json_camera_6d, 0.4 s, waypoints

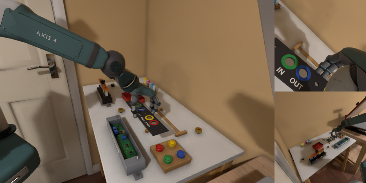R 26 80 586, 0 90 43, 92 -17 36, 53, tips 15 11 124, 24 79 126, 6 79 125. Base. Camera 1263, 0 -90 -43
{"arm": {"position": [0.026, 0.080, 0.586], "rotation": [-0.397, -0.394, 0.829, 0.918, -0.173, 0.357], "gripper": 0.053, "thumb": [0.015, 0.011, 0.124], "index": [0.024, 0.079, 0.126], "middle": [0.006, 0.079, 0.125]}, "base": [0.000, 0.000, 0.000]}

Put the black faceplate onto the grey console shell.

{"arm": {"position": [-0.096, 0.103, 0.538], "rotation": [-0.398, -0.395, 0.828, 0.917, -0.165, 0.362], "gripper": 0.038, "thumb": [0.016, 0.025, 0.123], "index": [0.023, 0.072, 0.125], "middle": [0.006, 0.073, 0.124]}, "base": [0.000, 0.000, 0.000]}
